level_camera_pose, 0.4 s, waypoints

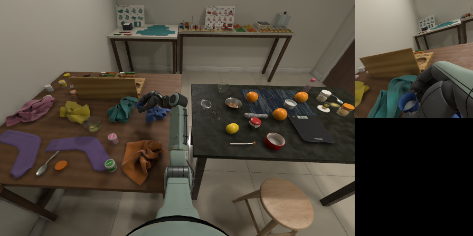R -204 567 679, -81 58 -8, -9 0 100, 31, tips 20 28 149, 31 79 151, 8 78 150, -13 51 67. Base. Head 0 44. Camera 666, 0 70 72, 100 0 0
R449642420419558492491500600031t500500500i500500500m500500500r500500500 B500500500 E500500

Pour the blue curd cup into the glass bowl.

R424641415422557476470500596016t502514498i499491498m500495498
